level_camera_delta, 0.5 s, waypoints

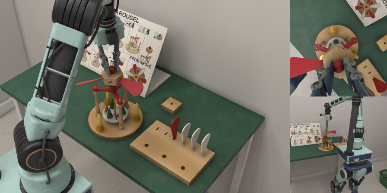R -116 798 1048, 3 100 5, 88 -5 47, 23. Base. Camera 1061, 0 67 75, 100 0 0

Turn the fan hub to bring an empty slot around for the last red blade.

R502498503497575505495
